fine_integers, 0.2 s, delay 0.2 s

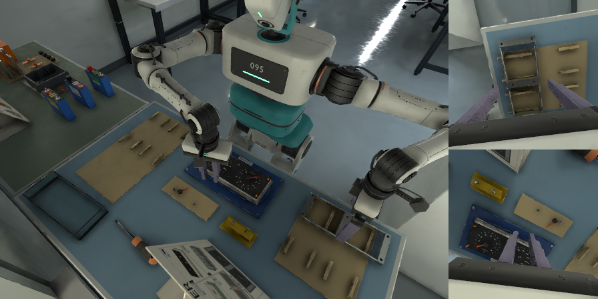R 424 32 89, -5 -1 -100, 35 -94 -1, 28. L 280 438 68, 0 0 -100, 100 3 0, 128. Base. Camera 755 340 748, -52 -40 -76, -61 79 1
42430,3249,8949,30892,5599,-826,2792,28011,43766,6809,21830,22584,5,12762,0,0,0

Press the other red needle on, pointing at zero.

48929,-2151,7815,26410,16143,-1056,2791,27998,43774,6785,21834,22589,2,12762,-12,-1,0
